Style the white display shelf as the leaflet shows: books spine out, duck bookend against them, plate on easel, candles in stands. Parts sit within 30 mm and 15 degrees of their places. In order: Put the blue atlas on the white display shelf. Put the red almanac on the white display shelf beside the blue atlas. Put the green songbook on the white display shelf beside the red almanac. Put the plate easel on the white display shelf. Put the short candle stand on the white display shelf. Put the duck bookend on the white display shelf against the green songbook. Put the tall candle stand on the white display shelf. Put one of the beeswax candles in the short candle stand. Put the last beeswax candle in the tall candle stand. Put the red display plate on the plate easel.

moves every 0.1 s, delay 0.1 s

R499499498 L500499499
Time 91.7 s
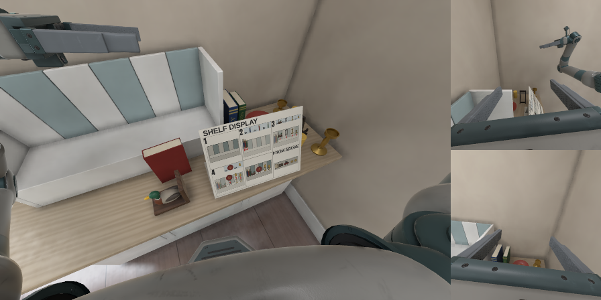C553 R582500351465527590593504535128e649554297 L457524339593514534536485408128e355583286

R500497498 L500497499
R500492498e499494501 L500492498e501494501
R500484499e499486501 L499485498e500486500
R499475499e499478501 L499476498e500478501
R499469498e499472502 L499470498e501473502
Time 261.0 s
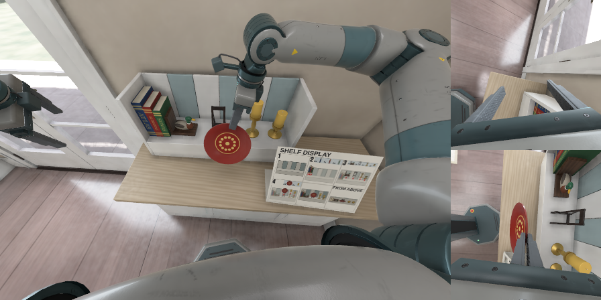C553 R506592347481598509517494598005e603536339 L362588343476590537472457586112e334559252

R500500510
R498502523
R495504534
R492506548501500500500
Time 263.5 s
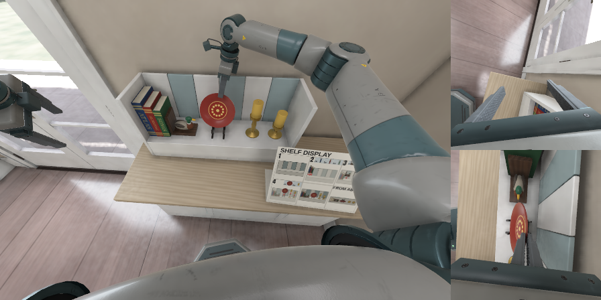C553 R495604411482598511517492598005e574544349 L362588343476590537472457586112e334559252

R503516498
R502514498500501500500
R502510498
R501506499
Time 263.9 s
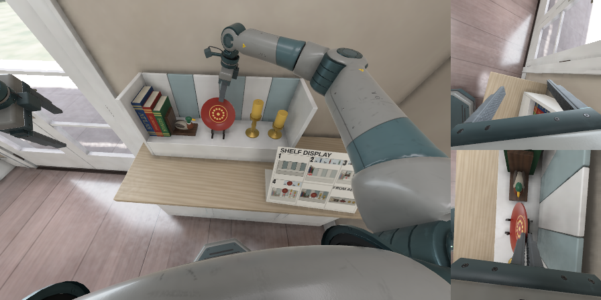C553 R496609411482598511518492598005e575547349 L362588343476590537472457586112e334559252

R502503499
R501501499500500500517
hold
hold
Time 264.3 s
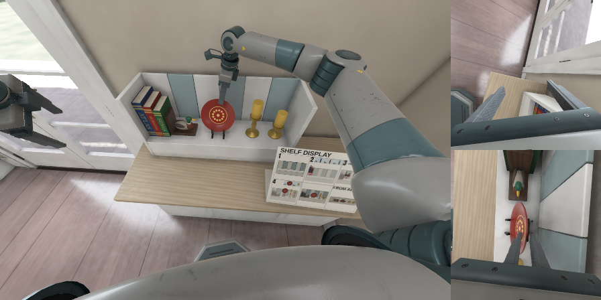C553 R496611411482598512518492598022e575548349 L362588343476590537472457586112e334559252

hold
R502499499
R503494498
R504487497
R507473495
R510461492
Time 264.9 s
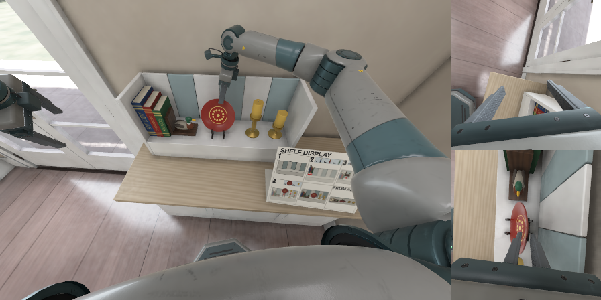C553 R496610411482598511518492598022e575548349 L362588343476590537472457586112e334559252

R518452484502500500500
R527450474503501499510
R536453465506501498500
R542459457507502498518
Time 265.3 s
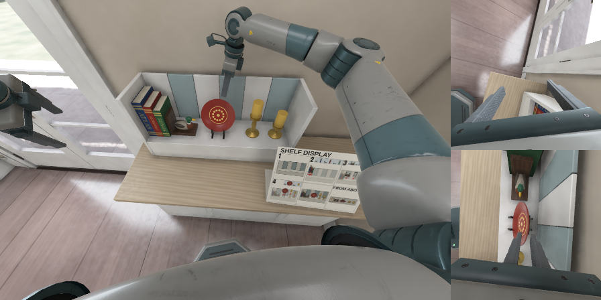C553 R501596407482598513518490598026e581541348 L362588343476590537472457586112e334559252

R545465453509502497500
R546469450509502497512
R546471449510502496500e551481474
R546473448509502496504e548483473
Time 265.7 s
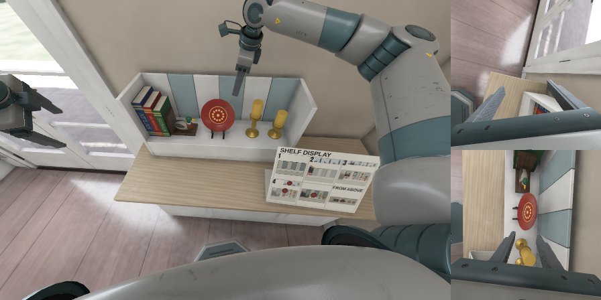C553 R513584393486596523520480596056e599534341 L362588343476590537472457586112e334559252

R545474447509502496500e546482471
R545475446509503496500
R545475445509503496500
R544476446509502497500
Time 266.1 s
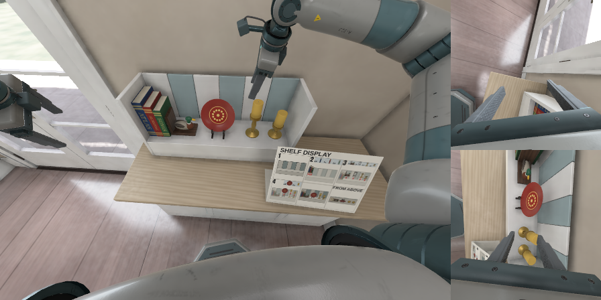C553 R527575376491593535521468592060e615528331 L362588343476590537472457586112e334559252

R540478450507502497500
R535482455
R526486465
R519491476
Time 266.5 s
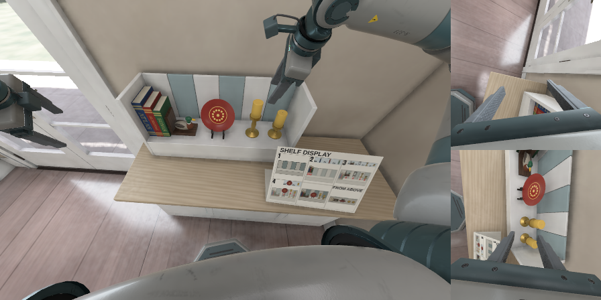C553 R540568360494590544522458588060e626525321 L362588343476590537472457586112e334559253

R510495486
hold
R502499497500500500500
hold
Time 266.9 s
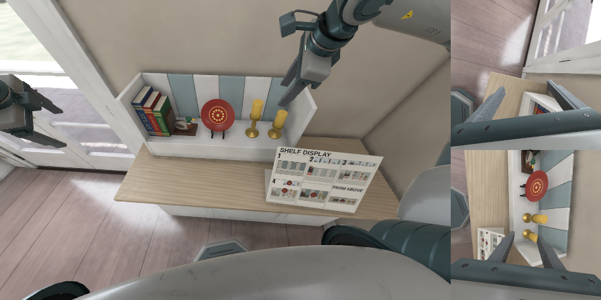C553 R544566354495590544522458588060e630524317 L362588343476590537472457586112e334559253

hold
hold
hold
hold
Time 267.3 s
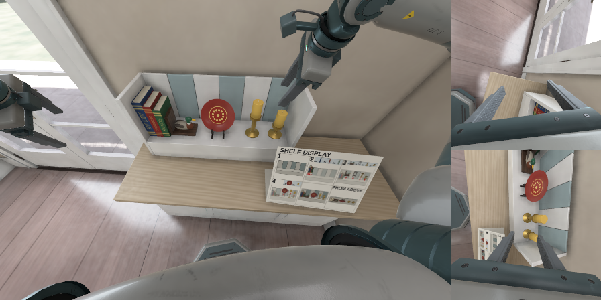C553 R544566354495590544522458588060e630524317 L362588343476590537472457586112e334559253

hold
hold
hold
